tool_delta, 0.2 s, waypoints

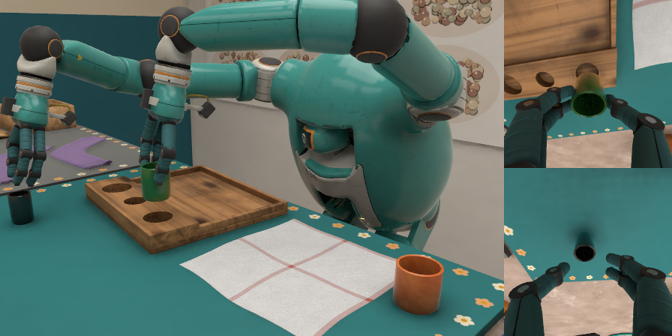R -428 245 796, -21 95 -22, 68 -2 -73, 53, tips 0 -36 146, 12 34 147, -12 34 147. L -164 222 735, -21 97 -11, 42 -1 -91, 40, tips 0 31 145, 12 -27 146, -12 -25 146. Base. Camera 341, 0 28 96, 100 0 0

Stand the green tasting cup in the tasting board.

R501500499499500500501t500500500i500501500m500501500 L506497525500500500486t500486497i500510498m500510497 B500500500
